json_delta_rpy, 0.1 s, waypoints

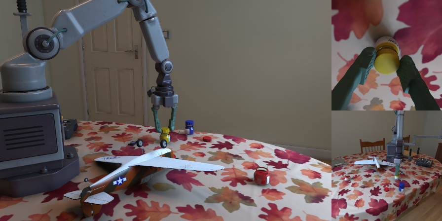R 424 71 818, 1 0 -100, 100 -6 1, 30. Camera 42 -768 1115, 40 88 -25, 91 -42 0

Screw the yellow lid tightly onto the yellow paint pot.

{"arm": {"position": {"x": 0.0, "y": 0.0, "z": 0.1}, "rotation": {"roll": 0.0, "pitch": 0.0, "yaw": -0.1}, "grip": 0.52}}
